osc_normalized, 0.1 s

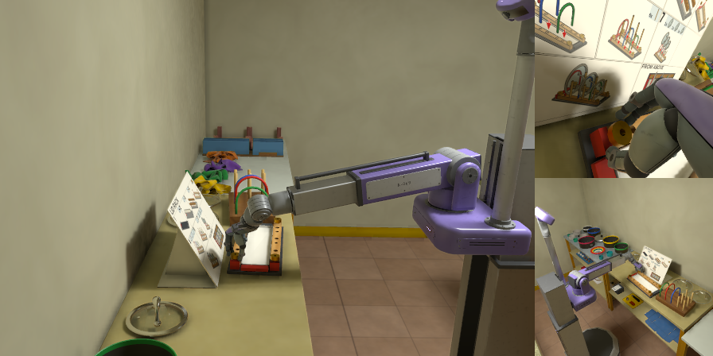R 779 42 899, 0 0 -100, 62 -79 0, 38, tips 14 21 122, 24 73 123, 6 74 123, -9 30 73, -18 31 64. Base. Camera 713 1623 1659, -2 -96 -29, -100 2 2

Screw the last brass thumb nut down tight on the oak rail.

[0.000, 0.000, 0.000, 0.000, 0.000, 0.000, 0.61, -0.002, 0.022, 0.002, 0.005, -0.006, -0.004, 0.003, -0.023, 0.000, 0.000, 0.000, 0.000, 0.000, 0.000, 0.000, 0.000, 0.000, 0.000]
